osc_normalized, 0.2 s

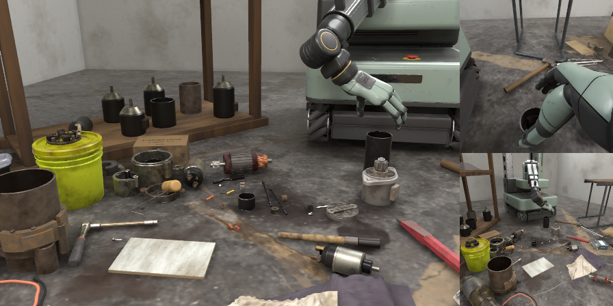R 445 -42 152, -46 24 -85, 47 89 0, 88, tips 15 -5 124, 21 98 125, 4 98 125, -12 99 122. Camera 1528 -153 430, -91 -23 -34, -24 97 -2

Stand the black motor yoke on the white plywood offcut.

[-0.001, 0.001, -0.106, 0.000, 0.000, 0.000, -0.64, -0.001, 0.037, 0.000, 0.000, -0.034, -0.002, 0.000, -0.036, 0.000, 0.000, -0.033, 0.000]
